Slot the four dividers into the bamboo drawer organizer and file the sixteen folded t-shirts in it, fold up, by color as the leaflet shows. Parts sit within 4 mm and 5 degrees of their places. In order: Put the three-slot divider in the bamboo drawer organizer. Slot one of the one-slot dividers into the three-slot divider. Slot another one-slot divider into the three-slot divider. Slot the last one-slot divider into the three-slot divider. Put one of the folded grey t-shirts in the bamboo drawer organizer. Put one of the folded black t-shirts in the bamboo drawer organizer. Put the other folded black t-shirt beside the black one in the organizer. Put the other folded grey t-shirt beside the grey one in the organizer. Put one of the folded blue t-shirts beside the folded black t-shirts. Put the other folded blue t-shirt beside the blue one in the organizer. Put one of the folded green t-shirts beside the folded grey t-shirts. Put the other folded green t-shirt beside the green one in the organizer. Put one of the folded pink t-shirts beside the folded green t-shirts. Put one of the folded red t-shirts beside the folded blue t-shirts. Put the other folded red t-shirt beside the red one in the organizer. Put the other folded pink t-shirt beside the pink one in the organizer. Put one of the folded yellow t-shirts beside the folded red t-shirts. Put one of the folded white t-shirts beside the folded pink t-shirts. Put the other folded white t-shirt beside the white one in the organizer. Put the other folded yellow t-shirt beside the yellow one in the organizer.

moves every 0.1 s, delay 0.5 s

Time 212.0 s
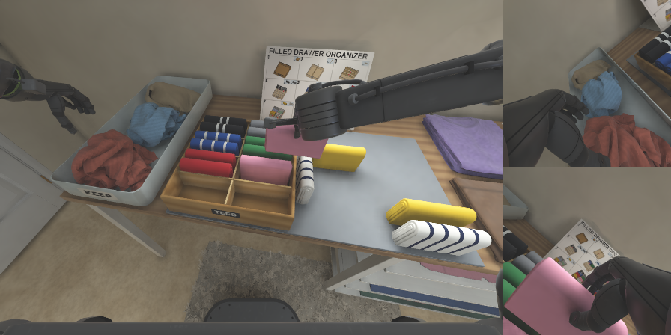C550 R530578346505595530517470594033t513514605i518560605m503560606r489560602l477557592e591514291 L398572348500600500500500400063t513499604i517423605m503423605r489423602l478424591e376545254 E500550

hold
hold
hold
hold
hold
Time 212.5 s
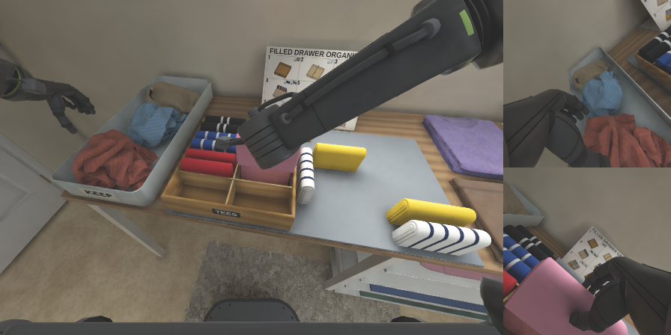C550 R512580336506596529517470594033t513514605i518560605m503560606r489560602l477557592e566501291 L398572348500600500500500400063t513499604i517423605m503423605r489423602l478424591e377545254 E500550

hold
R503501499
hold
hold
R502500499
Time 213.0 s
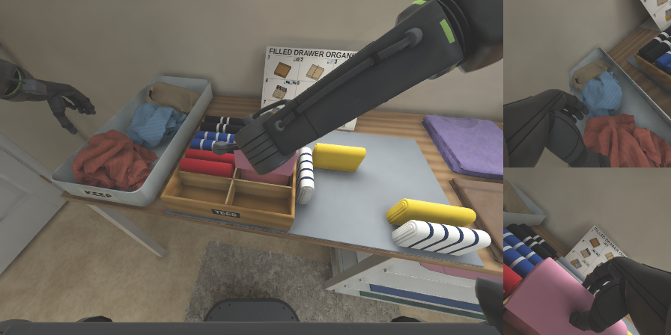C550 R511582335505596529517471594033t513514605i518560605m503560606r489560602l477557592e564501292 L398572348500600500500500400063t513499604i517423605m503423605r489423602l478424591e376545254 E500550

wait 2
R501508499
R502516499501499500500
R502526499
R502533499501499500500
R502537498e488519516
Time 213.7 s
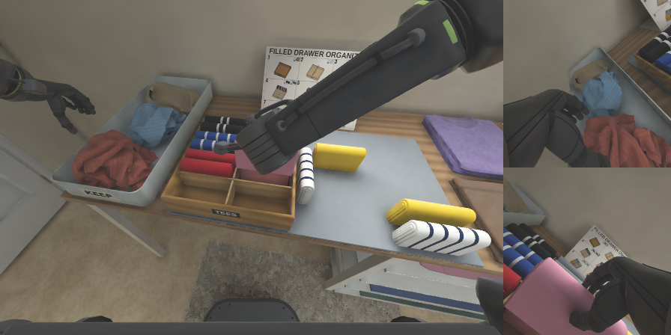C550 R512582335505596529517471594033t513514605i518560605m503560606r489560602l477557592e564501292 L398572348500600500500500400063t513499604i517423605m503423605r489423602l478424591e376545254 E500550

R501539498e486521516
R501541498e486524516
R501541498e487526516
R501534499e489522513
R501525499e493516509
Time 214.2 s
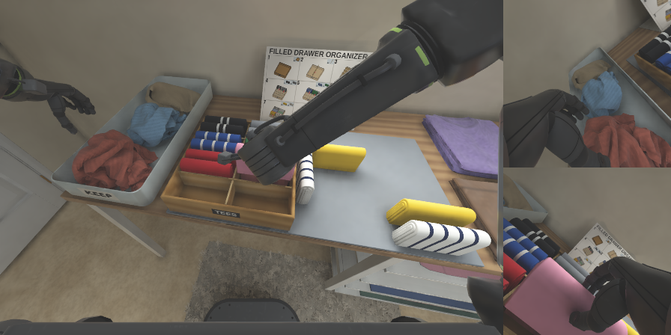C550 R512590336505595529516470594033t513514605i518560605m503560606r489560602l477557592e562506296 L398572348500600500500500400063t513499604i517423605m503423605r489423602l478424591e376545254 E500550

R501514499e497508504
R501506498e499502501
hold
hold
hold
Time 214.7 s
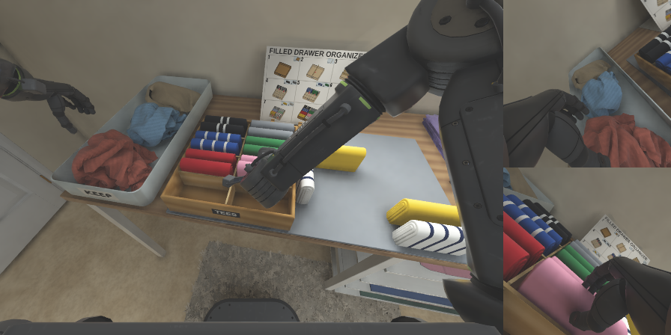C550 R512608335505595530516470594033t513514605i518560605m503560606r489560602l477557592e555519304 L398572348500600500500500400063t513499604i517423605m503423605r489423602l478424591e376545254 E500550

Rt499511499i499494499m501497499
R501500499t500504500i500498500m500499500r500499500
R501497498t500499500i500501500m500501500r500501500l500501500
R501494498t500499500r500502500l500502500
R501487498t500499500i500502500m500502500r500503500l500503500
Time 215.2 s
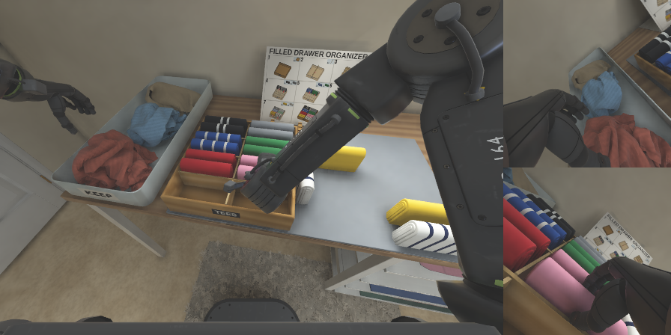C550 R512610335505595530516470594033t513514605i518560605m503560606r489560602l477557592e555520305 L398572348500600500500500400063t513499604i517423605m503423605r489423602l478424591e376545254 E500550

R502480499t500498500i500503500m500503500r500504500l500504500
R506470501t500493500i500509500m500509500r500509500l500514500e516474484
R514463504t500489500i500514500m500514500r500513500l500517500e525469479
R530470511499499500500i500513500m500513500r500512500e539474479
R546483518498500500500e550485481
R557495523497500500500l500503499e562500484
R560499524e572516485
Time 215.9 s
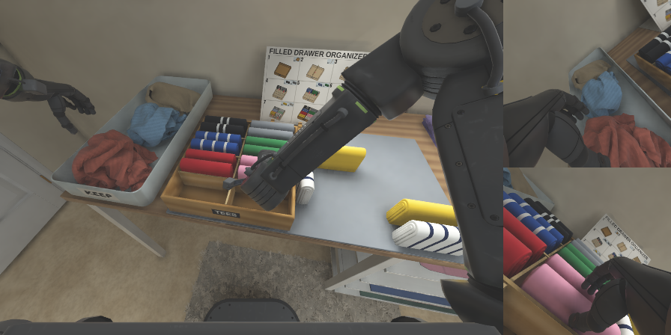C550 R512606335505595530516470594037t513512605i518562606m503562606r489563602l477560592e556517303 L398572348500600500500500400063t513499604i517423605m503423605r489423602l478424591e376545254 E500550

R560500524498500501500e578528483
R561501523498500501500e576536478
R561501523498500500500e569540474
R561502523498500500500e560542471
R560501524498500500500e550541470
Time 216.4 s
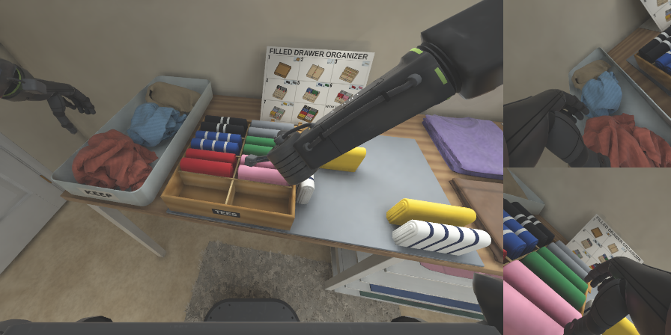C550 R526595341505596528515472595063t513501605i518577606m503577606r489577602l477577591e574509296 L398572348500600500500500400063t513499604i517423605m503423605r489423602l478424591e376545254 E500550

R560502524498501500500e541540471
R556505522498501500500e532538475
R550511519e522530481
R534517513e512521490
R518519506500500500500
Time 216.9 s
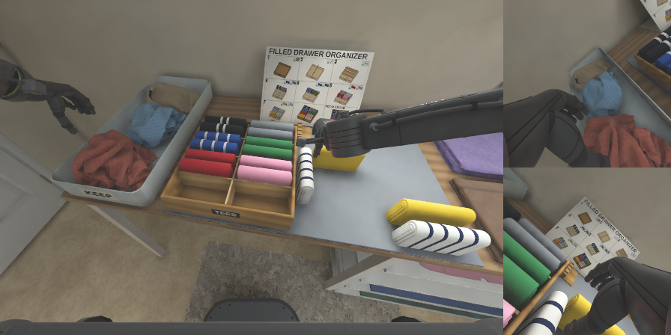C550 R552595352504597524515476596064t513501605i518577606m503577606r489577602l477578590e606525286 L398572348500600500500500400063t513499604i517423605m503423605r489423602l478424591e376545254 E500550

R506514501
hold
hold
hold
hold
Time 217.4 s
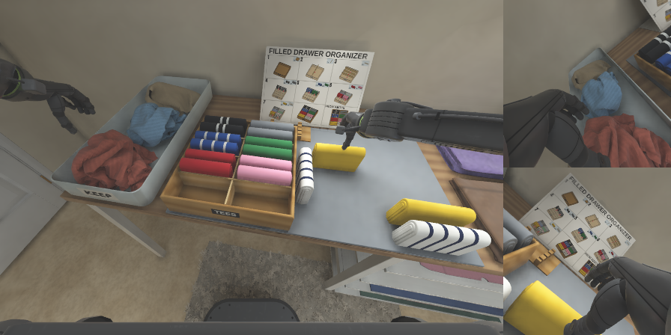C550 R575598361503598521516479597064t513501605i518577606m503578606r489577602l477578590e619540276 L397572348500600500500500400063t513499604i517423605m503423605r489423602l478424591e376545254 E500550

hold
R499501500
hold
hold
R500500499
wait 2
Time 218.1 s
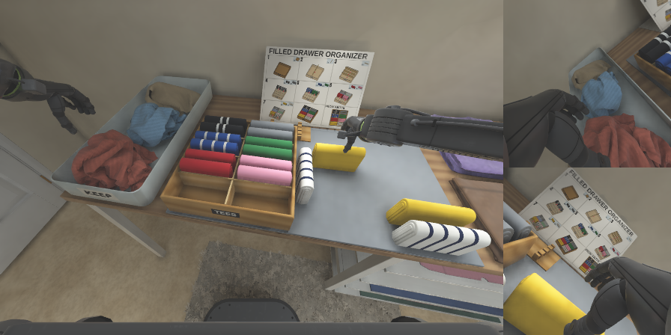C550 R576601362503598521516479597064t513501605i518577606m503578606r489577602l477578590e620542276 L398572348500600500500500400063t513499604i517423605m503423605r489423602l478424591e376545254 E500550

R500506499t500503500i500497500m500496500r500496500l500496501
R499512498
R499521498i500497500m500495500r500496500l500495501e500512503
R499526499t500503500i500497500m500495500r500495500l500494500e498516506
R500526499i500497500m500495500r500495500
R500520499t500503500i500496500m500495500r500495500l500495500
